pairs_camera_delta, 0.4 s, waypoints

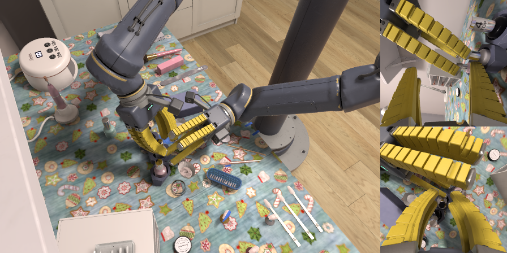R -63 43 658, 32 69 65, -51 70 -49, 25. L -46 58 624, -78 50 -38, -19 38 90, 105. Camera 646, 2 -56 -83

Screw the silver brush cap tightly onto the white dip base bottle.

R: position x=+2 y=-3 z=+7 rotation rx=+0.7 ry=-13.6 rz=-19.4 grip=-14 | L: position x=+2 y=+4 z=+9 rotation rx=-0.1 ry=+1.0 rz=-1.1 grip=+4
